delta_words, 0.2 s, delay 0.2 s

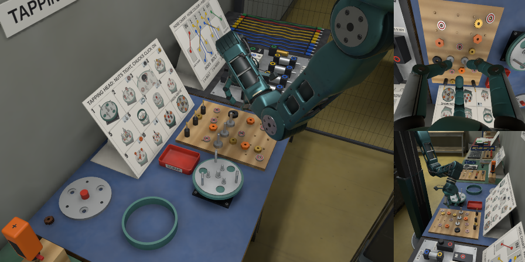R 144 700 902, 0 100 0, -77 0 -64, 34, tips 0 -25 152, 22 13 153, -22 13 153. Base. Camera 846, 0 68 73, 100 1 0

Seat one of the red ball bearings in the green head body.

R right 3 down 9 near 4 ccw 2 close 1t500499501i500500500m500500500
